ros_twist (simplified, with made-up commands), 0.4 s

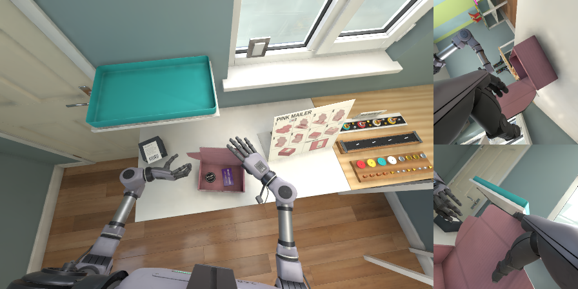R 404 -68 1001, 43 48 -77, 51 57 64, 96, tips 12 4 126, 30 144 96, 5 153 102, -20 145 97, -45 124 83. L 376 190 950, 84 -51 -18, 52 85 1, 70, tips 15 -4 124, 24 -89 126, 5 -89 125, -15 -90 122, -37 -89 109. Base. Head 7 69. Camera 215 7 1644, 36 4 -93, 12 -99 0

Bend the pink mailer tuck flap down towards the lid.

right_twist: {linear: {x: -0.079, y: -0.005, z: -0.027}, angular: {x: 0.00, y: 0.00, z: 0.00}}
right_gripper: {position: 0.096}
right_thumb: {thumb_x: 0.003, thumb_y: 0.014, thumb_z: 0.000}
right_index: {index_x: -0.001, index_y: -0.004, index_z: 0.007}
right_middle: {middle_x: 0.000, middle_y: 0.000, middle_z: 0.000}
right_ring: {ring_x: -0.001, ring_y: 0.008, ring_z: -0.013}
right_little: {little_x: 0.000, little_y: 0.000, little_z: 0.000}
left_twist: {linear: {x: 0.000, y: 0.000, z: 0.000}, angular: {x: 0.00, y: 0.00, z: 0.00}}
left_gripper: {position: 0.070}
left_thumb: {thumb_x: 0.000, thumb_y: 0.000, thumb_z: 0.000}
left_index: {index_x: 0.000, index_y: 0.000, index_z: 0.000}
left_middle: {middle_x: 0.000, middle_y: 0.000, middle_z: 0.000}
left_ring: {ring_x: 0.000, ring_y: 0.000, ring_z: 0.000}
left_little: {little_x: 0.000, little_y: 0.000, little_z: 0.000}
cmd_vel: {linear: {x: 0.000, y: 0.000}, angular: {z: 0.000}}
head: {pan: 0.00, tilt: 0.00}
